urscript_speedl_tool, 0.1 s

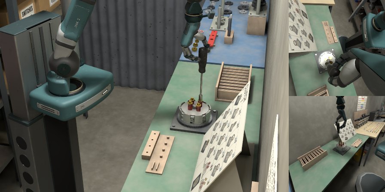R 201 742 1589, 57 81 17, -77 59 -22, 33, tips 15 23 124, 24 69 125, 6 72 126. Base. Camera 1041, -1 50 86, 100 2 0

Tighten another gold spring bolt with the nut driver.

speedl(in_tool([-0.003, -0.007, -0.010, 0.00, -0.32, -0.42]), a=5)
rq_move(169)
set_thumb([0.001, -0.038, -0.001])
set_index([0.001, 0.021, 0.000])
set_middle([0.000, 0.031, 0.000])
set_base([0.000, 0.000, 0.00])
